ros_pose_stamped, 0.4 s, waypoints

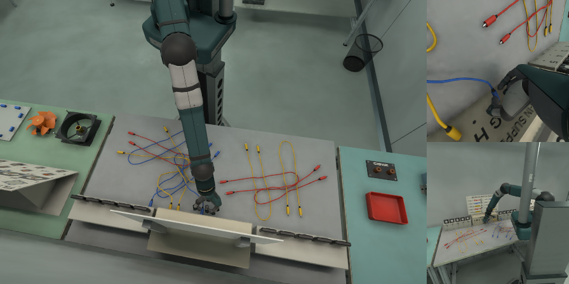R 592 419 47, 68 -20 -70, -29 80 -52, 11, tips 18 28 106, 17 66 108, 6 43 74. Base. Camera 683 533 943, -38 -22 -90, -48 88 -1
pose: {position: {x: 0.5922, y: 0.4189, z: 0.0468}, orientation: {x: -0.238, y: 0.891, z: -0.202, w: 0.330}}
gripper: {position: 0.0112}
thumb: {thumb_x: 0.0176, thumb_y: 0.0283, thumb_z: 0.1061}
index: {index_x: 0.0174, index_y: 0.0657, index_z: 0.1076}
middle: {middle_x: 0.0060, middle_y: 0.0435, middle_z: 0.0743}
base: {forward: 0.0000, left: 0.0000, turn_left: 0.000}

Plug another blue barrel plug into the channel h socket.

pose: {position: {x: 0.5974, y: 0.4186, z: 0.0417}, orientation: {x: -0.236, y: 0.890, z: -0.200, w: 0.335}}
gripper: {position: 0.0113}
thumb: {thumb_x: 0.0168, thumb_y: 0.0282, thumb_z: 0.1060}
index: {index_x: 0.0172, index_y: 0.0658, index_z: 0.1076}
middle: {middle_x: 0.0059, middle_y: 0.0432, middle_z: 0.0747}
